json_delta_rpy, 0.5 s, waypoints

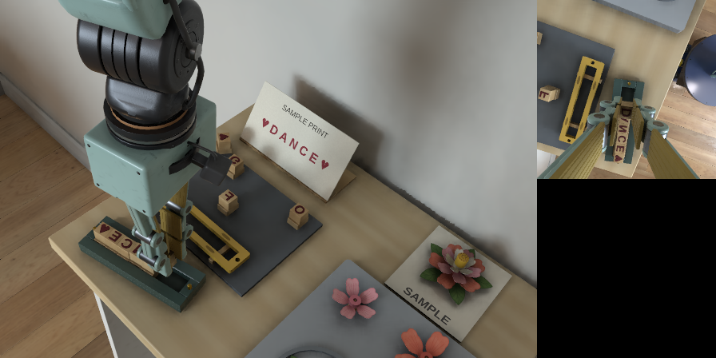R 591 249 80, 0 0 -100, -98 -20 0, 19. Camera 343 -109 727, 51 41 -76, 68 -73 7

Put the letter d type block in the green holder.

{"arm": {"position": {"x": 0.0, "y": 0.0, "z": -12.0}, "rotation": {"roll": 0.1, "pitch": -0.1, "yaw": 0.0}, "grip": 0.06}}
